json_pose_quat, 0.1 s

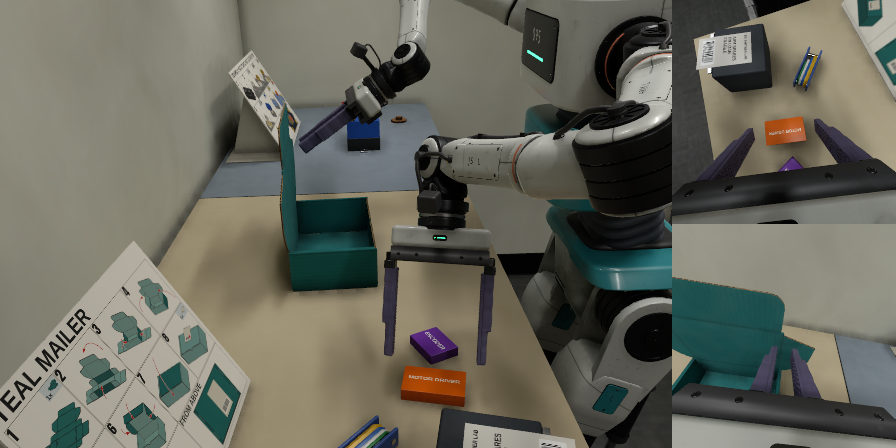R 557 -125 1007, 82 6 -57, 8 -100 0, 25. L 347 374 864, 8 45 -89, 98 -18 0, 111. Base. Camera 424 1029 1358, 7 -91 -42, -100 -5 -5
{"right": {"position": [0.557, -0.125, 1.007], "rotation": [0.015, -0.887, -0.035, -0.461], "gripper": 0.025}, "left": {"position": [0.347, 0.374, 0.864], "rotation": [0.150, -0.746, -0.623, -0.180], "gripper": 0.111}, "base": [0.000, 0.000, 0.000]}

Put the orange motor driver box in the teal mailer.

{"right": {"position": [0.557, -0.125, 1.008]}, "left": {"position": [0.349, 0.380, 0.841], "rotation": [0.149, -0.746, -0.623, -0.181]}}
